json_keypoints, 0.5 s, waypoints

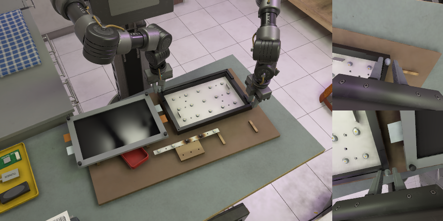R 384 -5 66, 0 0 -100, -2 -100 0, 25. L 608 328 65, 0 0 -100, 100 -2 0, 25. Base. Camera 1171 -296 1053, -55 22 -81, 39 92 -1
{"right": {"points": [384.4, -5.0, 185.5, 385.0, 17.7, 65.5, 383.9, -27.7, 65.5]}, "left": {"points": [608.7, 328.0, 184.7, 630.9, 327.7, 64.7, 586.0, 328.6, 64.8]}, "base": [0.0, 0.0, 0.000]}

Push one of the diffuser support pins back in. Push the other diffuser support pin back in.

{"right": {"points": [384.6, -5.0, 185.6, 384.7, 5.3, 65.6, 384.1, -15.1, 65.6]}, "left": {"points": [608.8, 329.0, 185.2, 618.2, 328.3, 65.2, 598.2, 328.7, 65.3]}, "base": [0.2, 0.0, 0.000]}
